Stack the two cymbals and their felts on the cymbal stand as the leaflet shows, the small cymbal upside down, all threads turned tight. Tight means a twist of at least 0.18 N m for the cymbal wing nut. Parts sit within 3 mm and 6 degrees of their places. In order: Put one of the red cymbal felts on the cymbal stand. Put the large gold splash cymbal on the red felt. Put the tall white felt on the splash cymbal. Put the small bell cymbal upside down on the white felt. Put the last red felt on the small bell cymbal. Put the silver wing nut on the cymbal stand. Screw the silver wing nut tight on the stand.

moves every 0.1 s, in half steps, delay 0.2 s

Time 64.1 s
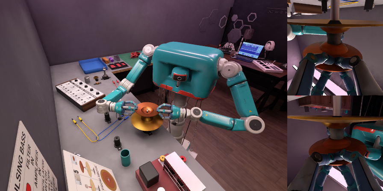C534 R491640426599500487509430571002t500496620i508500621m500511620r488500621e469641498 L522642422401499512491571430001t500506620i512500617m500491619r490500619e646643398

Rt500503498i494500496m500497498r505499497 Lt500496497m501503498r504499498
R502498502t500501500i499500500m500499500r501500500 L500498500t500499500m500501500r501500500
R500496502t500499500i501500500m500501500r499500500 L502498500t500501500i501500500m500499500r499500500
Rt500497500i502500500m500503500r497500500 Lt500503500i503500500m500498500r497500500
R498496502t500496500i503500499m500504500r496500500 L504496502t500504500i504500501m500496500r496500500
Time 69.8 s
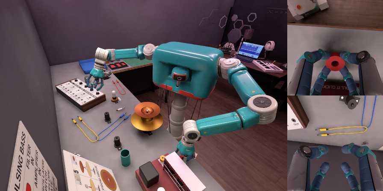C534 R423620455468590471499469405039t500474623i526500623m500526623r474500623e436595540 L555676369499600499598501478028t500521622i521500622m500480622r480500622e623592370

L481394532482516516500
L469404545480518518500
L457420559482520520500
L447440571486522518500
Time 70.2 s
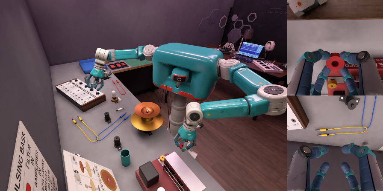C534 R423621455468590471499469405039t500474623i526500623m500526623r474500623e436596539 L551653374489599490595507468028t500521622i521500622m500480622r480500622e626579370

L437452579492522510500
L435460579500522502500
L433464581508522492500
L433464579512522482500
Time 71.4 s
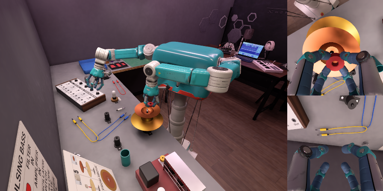C534 R423621456468590471498469405039t500474623i526500623m500526623r474500623e436595540 L510627422500600500574500433028t500521622i520500622m500480622r480500622e573570390

hold
hold
L500520496
L500544492
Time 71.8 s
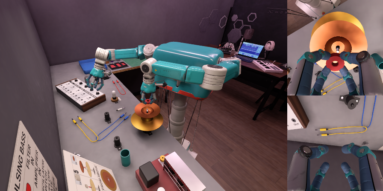C534 R423620455468590471499469405039t500474623i526500623m500526623r474500623e436595540 L508626424500600500574500433028t500521622i520500622m500480622r480500622e573569390

L500554492
L498552496
L500544500
L500530502
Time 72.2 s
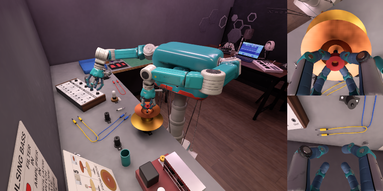C534 R423620455468590471499469405039t500474623i526500623m500526623r474500623e436595540 L508637422500600500574500433028t500521622i520500622m500480622r480500622e572576390

L502514500
L502504500
hold
Li489501495m500510496r511501495
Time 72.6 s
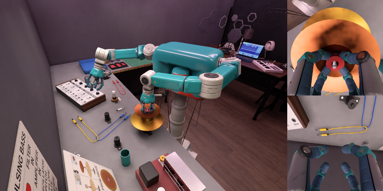C534 R423620455468590471499469405039t500474623i526500623m500526623r474500623e436595540 L508642422500600500574500433028t500521622i520500622m500480622r480500622e572579389

R504498502 Lt500495498i492501497m500508497r508501497
R520496500 L502496502t500498499i497500499m500503499r503500499
R540494499 L502494502t500501500i501500500m500499500r499500500
R554494497500496500500 L502492500t500502500i502500500m500498500r498500500
R558494497502490498500 L500492500t500503500i503500500m500497500r497500500
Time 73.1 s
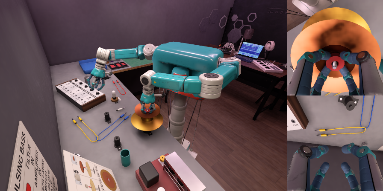C534 R427620455468590471499469405039t500474623i526500623m500526623r474500623e436595539 L508641422500600500574500433030t500522622i521500623m500479623r479500623e572579389

R560494497504486498500 L500490502t500504500i504500500m500496500r496500500
R560496497504482496500 L502486500t500506500i507500500m500493500r492500500
R560496497504480496500 L510466494500498502500e510472494
R560494497504480496500 L522448486498494504500m500495500e526460484
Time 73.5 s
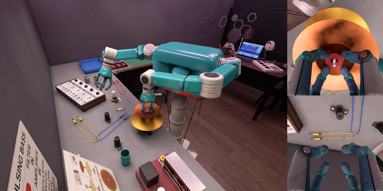C534 R440620454472591470508471405039t500474623i526500623m500526623r474500623e435595536 L508640422500600500574500433038t500527622i525500623m500475623r475500623e572578389

R560492497502482498500 L547450463492482508500
R558494499502486498500e498482486 L573462443490470514500t500501501i502500501
R548494497e498478486 L583472432488460520500
R534494499 L585478432488456522500
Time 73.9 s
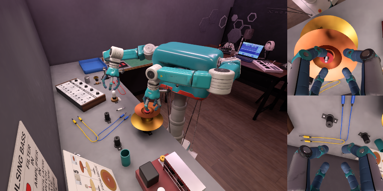C534 R453619454478592469520473406039t500474623i526500623m500526623r474500623e435594532 L517630414493600495582503443046t500530623i530500623m500470623r470500623e584569382

R516498502 L583478434490456524500
R506498502 L581478434492458526500
L583478432494462524500
L579478435496468520500
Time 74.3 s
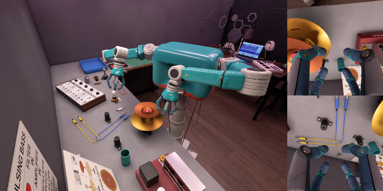C534 R457619453479593469520473406039t500474623i526500623m500526623r474500623e435593530 L535626398478596482595517472047t500530623i531500624m500470623r470500623e610566373

L565482447496480512500
L545486463498490506500
L522492482
L508496494
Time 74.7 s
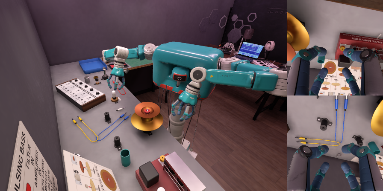C534 R457619453479593469520473406039t500474623i526500623m500526623r474500623e435593530 L549622387471593476595527488047t500530623i531500624m500470623r470500623e632565372

hold
L500498502
hold
hold
B500500503
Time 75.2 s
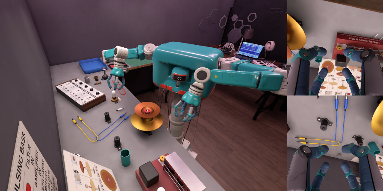C534 R457619453479593469520473406039t500474623i526500623m500526623r474500623e435593530 L550622386471593476596527488047t500530623i531500624m500470623r470500623e633565372

B501500510
B501500522
R502496500 B501501535
L504498502 B502502545
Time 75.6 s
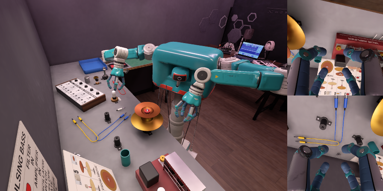C534 R458619450480593468523473407039t500474623i526500623m500526623r474500623e434593526 L553622385472593475596527491047t500530623i531500624m500470623r470500623e636565374

L504498500 B503503553
R500500496 B504504560
B504506567
B504508568
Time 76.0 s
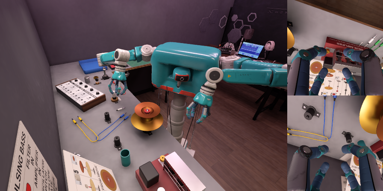C534 R465619431485593465537473411039t500474623i526500623m500526623r474500623e429593502 L570622383476593471596527506047t500530623i531500624m500470623r470500623e653565385

R500498500 B504511568
R500498500500498500500 L500498500 B505513570
B505515569
B505518565
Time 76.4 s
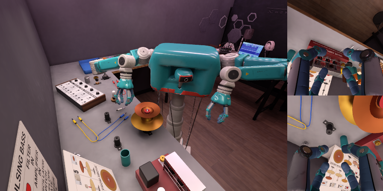C534 R480619407494593463557473423039t500474623i526500623m500526623r474500623e429593468 L593622384483593466592527528047t500530623i531500624m500470623r470500623e674565405

B505520561
B505523552
B503525542
B502526534
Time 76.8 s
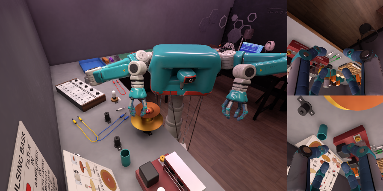C534 R499619387502593462573473437039t500474623i526500623m500526623r474500623e436593435 L615622389491593463584527547047t500530623i531500624m500470623r470500623e689565428

B502528527
B501530518
R500498500500502500500 B499531504
hold
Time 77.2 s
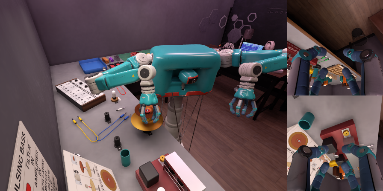C534 R510619378506593463579473445039t500474623i526500623m500526623r474500623e442593419 L624622392495593463578527556047t500530623i531500624m500470623r470500623e694565438

hold
L500496502
hold
hold
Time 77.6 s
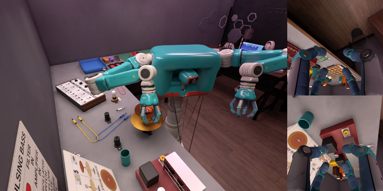C534 R509618378505593462578473444039t500474623i526500623m500526623r474500623e442593419 L624622392495593463578527556047t500530623i531500624m500470623r470500623e694565438

hold
hold
hold
hold
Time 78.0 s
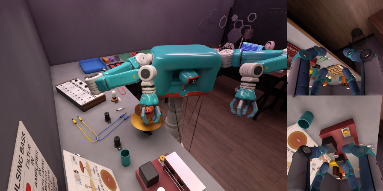C534 R509619378506593462578473444039t500474623i526500623m500526623r474500623e442593419 L624622392495593463578527556047t500530623i531500624m500470623r470500623e694565438

R462510501t500501499i497500499m500497499r502500499 B500500500
R424522499502498502500t500505499i492500498m500492498r507500498
R400530498504498504500t500501499i497500499m500497499r502500499
R398530498504496508500t500504499i494500498m500494498r506500498 L502496506
